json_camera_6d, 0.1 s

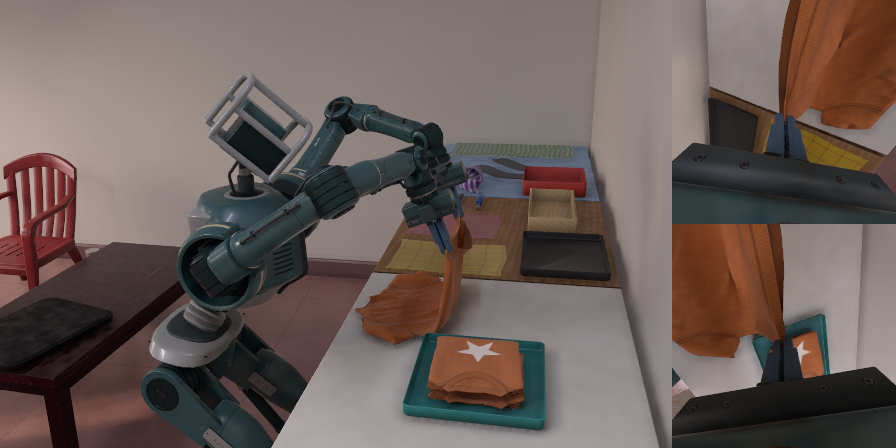R 243 51 1656, 40 90 19, 88 -31 -35, 3. L 309 -28 1892, 39 90 18, -88 31 35, 3. Base. Camera 781, -3 -95 -31
{"right": {"position": [0.243, 0.051, 1.656], "rotation": [0.251, -0.308, 0.917, 0.883, -0.314, -0.348], "gripper": 0.003}, "left": {"position": [0.309, -0.028, 1.892], "rotation": [-0.261, 0.300, -0.917, -0.881, 0.314, 0.354], "gripper": 0.003}, "base": [0.000, 0.000, 0.000]}

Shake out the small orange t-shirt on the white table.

{"right": {"position": [0.243, 0.051, 1.656], "rotation": [0.251, -0.309, 0.917, 0.883, -0.315, -0.348], "gripper": 0.002}, "left": {"position": [0.309, -0.028, 1.892], "rotation": [-0.262, 0.300, -0.917, -0.881, 0.314, 0.354], "gripper": 0.001}, "base": [0.000, 0.000, 0.000]}
